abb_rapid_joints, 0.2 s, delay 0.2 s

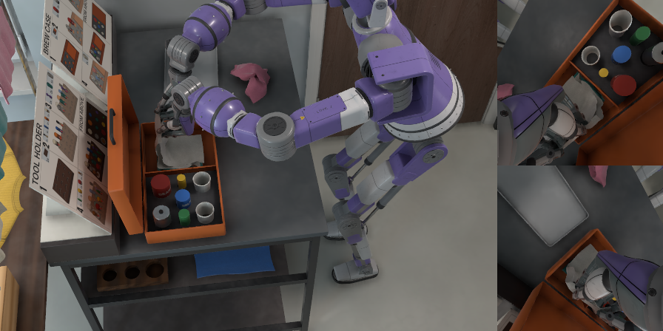R joints 101 22 -81 70 75 -71 -141, 654 -49 938, 77 25 -59, -62 2 -79, 0, tips 15 39 126, 21 51 126, 4 48 126, -12 47 121. L joints 105 20 -89 70 80 -67 -139, 652 32 936, 76 -25 -59, 62 2 79, 0, tips 13 -38 125, 22 -48 125, 3 -49 126, -13 -47 121. Torso joints 448. Base. Camera 541 1307 2507, -6 -58 -81, -99 13 -2
T_ROB_R: MoveAbsJ [100.5,21.5,-81.0,70.5,74.7,-70.9,-141.0], vmax, fine, tool0;
T_ROB_R: g_MoveTo 0.0;
T_ROB_R: Set_thumb [15.0,38.7,126.1];
T_ROB_R: Set_index [21.0,50.7,125.7];
T_ROB_R: Set_middle [4.0,47.9,126.1];
T_ROB_R: Set_ring [-12.1,46.7,121.4];
T_ROB_L: MoveAbsJ [104.8,19.6,-89.1,69.5,79.6,-66.5,-138.7], vmax, fine, tool0;
T_ROB_L: g_MoveTo 0.0;
T_ROB_L: Set_thumb [12.6,-38.3,125.1];
T_ROB_L: Set_index [21.9,-48.0,124.9];
T_ROB_L: Set_middle [3.3,-49.2,126.1];
T_ROB_L: Set_ring [-12.6,-47.1,121.2];
Set_torso [448.3];
Set_base [0.0,0.0,0.0];

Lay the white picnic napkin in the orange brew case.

T_ROB_R: MoveAbsJ [99.8,23.2,-83.5,75.9,75.6,-72.6,-136.5], vmax, fine, tool0;
T_ROB_R: g_MoveTo 0.5;
T_ROB_R: Set_thumb [16.7,62.8,117.2];
T_ROB_R: Set_index [19.9,40.0,121.5];
T_ROB_R: Set_middle [4.1,41.1,122.1];
T_ROB_L: MoveAbsJ [103.5,21.5,-90.1,75.4,79.3,-68.8,-134.5], vmax, fine, tool0;
T_ROB_L: Set_thumb [17.1,-60.0,117.0];
T_ROB_L: Set_index [19.4,-38.2,121.6];
T_ROB_L: Set_middle [4.4,-42.3,122.4];
T_ROB_L: Set_ring [-12.6,-47.3,121.6];
Set_torso [447.4];
